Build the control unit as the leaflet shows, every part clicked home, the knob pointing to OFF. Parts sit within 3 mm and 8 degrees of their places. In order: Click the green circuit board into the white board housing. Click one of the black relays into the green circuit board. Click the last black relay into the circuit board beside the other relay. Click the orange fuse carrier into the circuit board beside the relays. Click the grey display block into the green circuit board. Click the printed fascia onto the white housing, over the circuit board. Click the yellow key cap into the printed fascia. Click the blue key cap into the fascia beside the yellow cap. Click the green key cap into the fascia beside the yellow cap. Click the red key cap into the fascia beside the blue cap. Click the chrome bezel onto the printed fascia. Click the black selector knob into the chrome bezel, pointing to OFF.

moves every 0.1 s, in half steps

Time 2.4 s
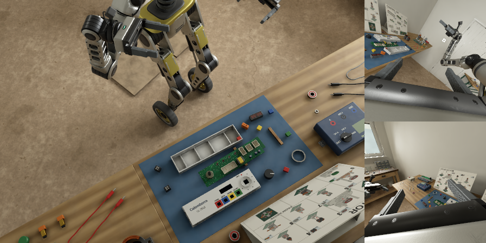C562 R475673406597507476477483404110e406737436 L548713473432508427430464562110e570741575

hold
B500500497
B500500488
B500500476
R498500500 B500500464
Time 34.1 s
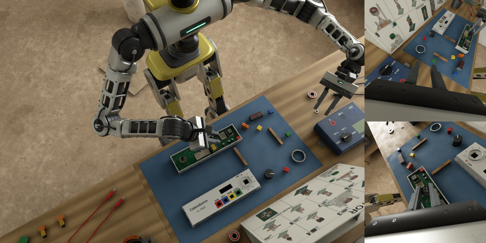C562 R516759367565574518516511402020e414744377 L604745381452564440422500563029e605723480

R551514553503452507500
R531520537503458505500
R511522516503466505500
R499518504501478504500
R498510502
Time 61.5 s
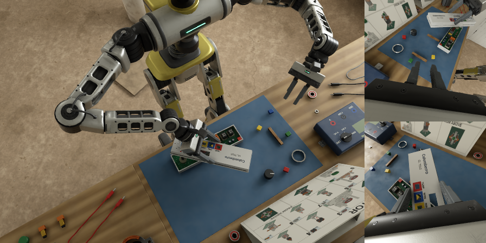C562 R511751350566573483480496402072e406691356 L579745393451564440422500563027e602723496

R491500547500442500500
R491498545498444502500
R491500545498444502500
R491500545498442500500
R493506535500450500500
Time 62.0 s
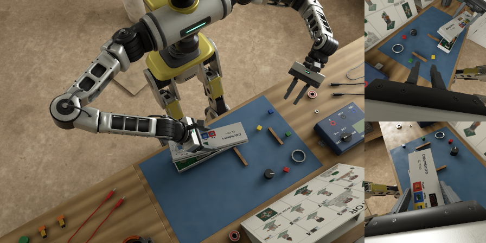C562 R508751362566573518531495405072e404687357 L579745393452564441422500563027e602723496

R494514519500462500500
R498514508500476500500
R500508502
hold
hold
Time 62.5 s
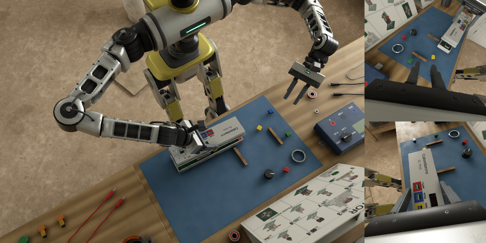C562 R508754364562573527545495411072e406689356 L579745393452564440422500563027e602723496

R500520502500498500500
R499540504
R500544502500498500500
R500536500
R500526500
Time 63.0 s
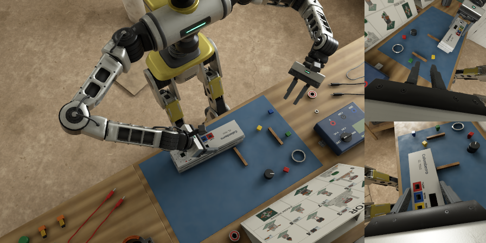C562 R508763364562573528546495411072e408693355 L579745393452564440422500563027e602723496

R498520500
R496510499
R494502499
R495502497502500500500
R496504497502500498500
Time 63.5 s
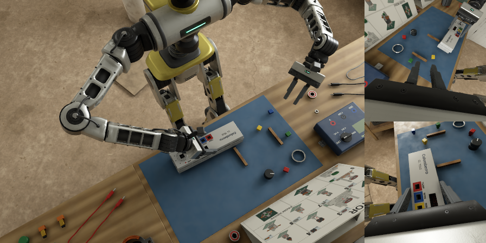C562 R507765364563573529546495411072e408694355 L579745393452564440422500563027e602723496

R499504494
R502504492
R502508490505500503500
R504508493507500504500
R500510498505500503500
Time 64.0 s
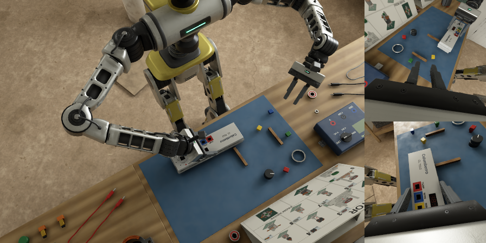C562 R507766362561572532546501411072e409696354 L579745393452564440422500563027e602723496

R502506500
hold
hold
R500522502
R500534502
R500536502
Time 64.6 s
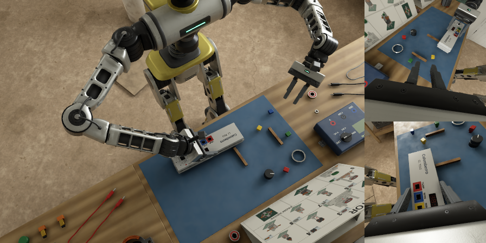C562 R507766362562572532546500411072e409696354 L579745393452564440422500563027e602723496

R500532500
R500520500
R500508500
R500506500
R500504500
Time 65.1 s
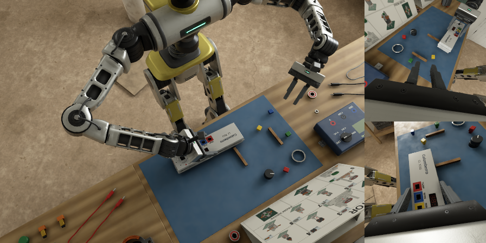C562 R507766362563571532546500411072e408697355 L579745393452564440422500563027e602724496

hold
hold
R500500500500500500500
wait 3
R500500500500500500510
R500500500500500500507
hold
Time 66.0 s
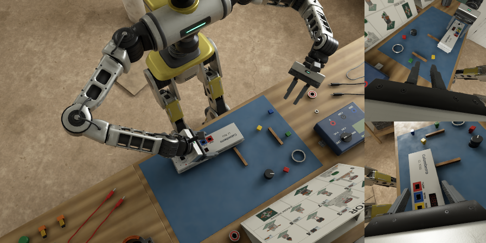C562 R507766362563571532546500411079e408696355 L579745393452564440422500563027e602723496

hold
R500494500
R502478500500496502500
R513464507500492502500
R541460518502488498500
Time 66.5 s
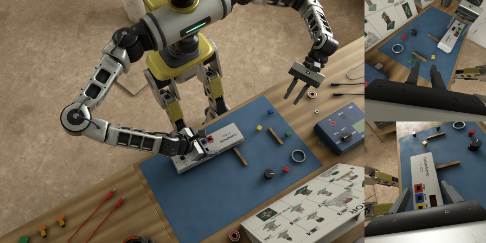C562 R508762363561572534548500412079e409695354 L579745393452564440422500563027e602723496

R568466526503482496500
R582480529503480496500
R586492531503482496500
R586496531503482495500e592510478
R586498531503480495500
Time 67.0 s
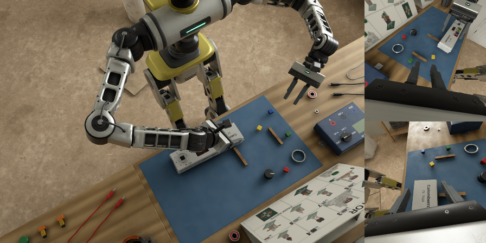C562 R529757371557569546562501422079e430696347 L579745393452564441422500563027e602723496

R586500531503482495500
R586504531503482496500
R584508531503482496500
R576518527503482496500
R555532521503482495500
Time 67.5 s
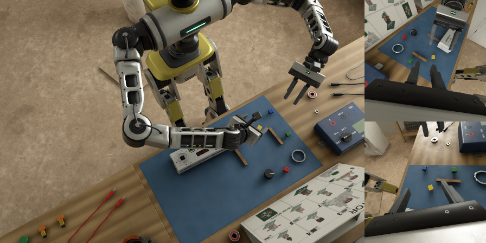C562 R552759380549565558575501434079e455703348 L579745393452564440422500563027e602723496

R532536513503482495500
R513530507503486496500
R504522503500492498500
R500512500500496500500
R498506500
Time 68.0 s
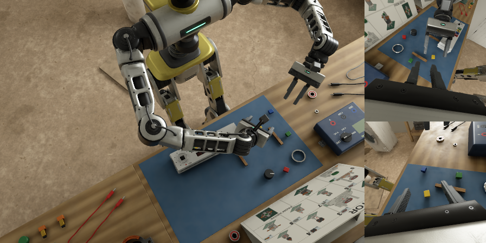C562 R556765382544563564582500443079e463711352 L579745393452564440422500563027e602723496

hold
hold
hold
R500512500500500500460
R500522502500500498460
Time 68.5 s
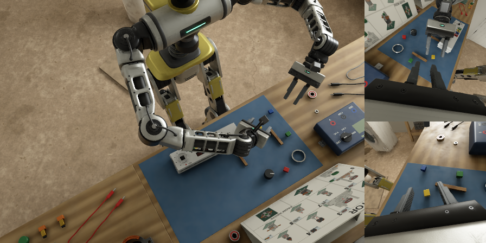C562 R556767382544563564583500443045e463711352 L579745393452564440422500563027e602723496

R498524502500500498471
R498520500
R500512498
hold
hold
hold
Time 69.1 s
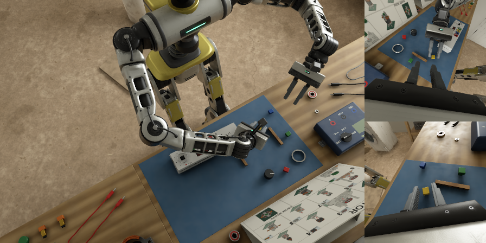C562 R556771382545562564582500443031e463714353 L579745393452564440422500563027e602723496

R500502500500500502469
hold
R500500500
hold
R500488500498502498500
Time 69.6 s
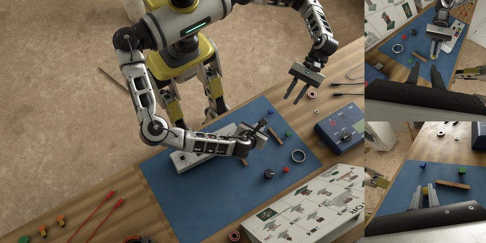C562 R556771382544563564582500443014e463714353 L579745393452564440422500563027e602723496

R500470500498504498500
R489452494496508499500
R472438488492514500500e448442475
R443442480490518498500e422436474
R409460474492518498500
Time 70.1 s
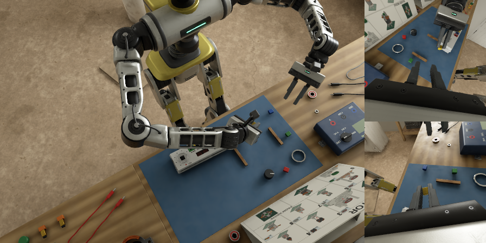C562 R547758379552566554575495434014e452703348 L579745393451564440422500563027e602724496

R390478468492518500500
R384492467492518500500
R384500469492518500500
R382502466492518500500
R388502467491518502500e383480544
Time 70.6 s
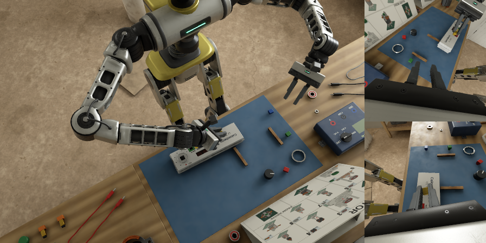C562 R515756369561569538562489422014e417695351 L579745393451564440422500563027e602724496

R398502469491516502500e396484551
R413502475491516502500e414488550
R429504478491518502500e433494548
R455508483493516503500e454500536
R480514490493512503500
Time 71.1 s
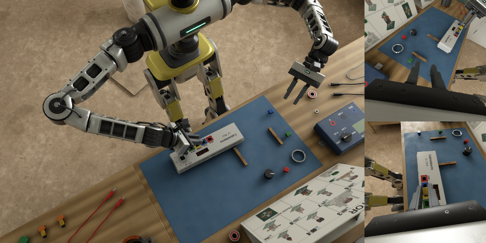C562 R497757363565573523549483415014e395693363 L579745393452564440422500563027e602724496

R495516495495508503500
R498512498
R500506500
hold
hold
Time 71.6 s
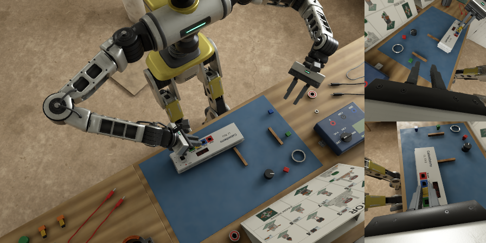C562 R497759362565574520547482414014e395693364 L579745393452564440422500563027e602723496

R500508502500500498500
R498514502
R499512506
R502504509502500498500
R501502506515498497500
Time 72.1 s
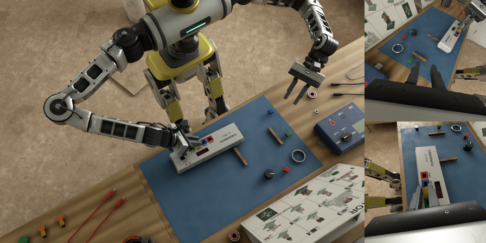C562 R497761364566572522547483413014e395694364 L579745393452564440422500563027e602723496

R500500500528498493500
R498500498529504489500
R498502498523512488500
R500506498515506495500
R500510498510496500500
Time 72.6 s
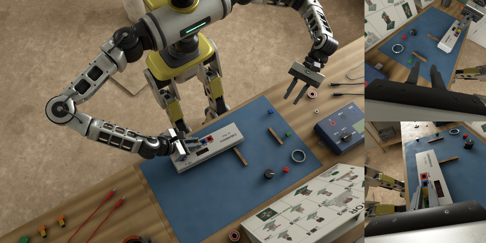C562 R496762363571562534544499410014e395697364 L579745393452564440422500563027e602723496

R500508500
hold
hold
R500512500
R500522500500500502500
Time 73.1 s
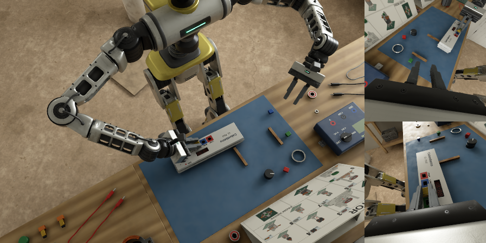C562 R496763363571561535545500411015e396698363 L579745393452564440422500563027e602723496

R500522500
R500520500
R500512500
R500502502
R500500502
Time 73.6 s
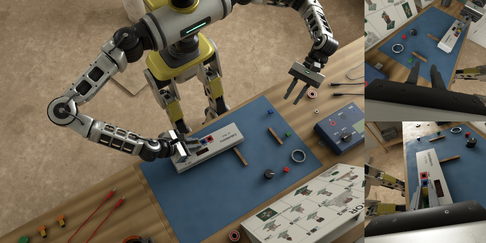C562 R496763363570562535545500411015e396698363 L579745393452564441422500563027e602724496

hold
hold
hold
R500500500500500500510 L500500500500500500504
R500500500500500500508
hold
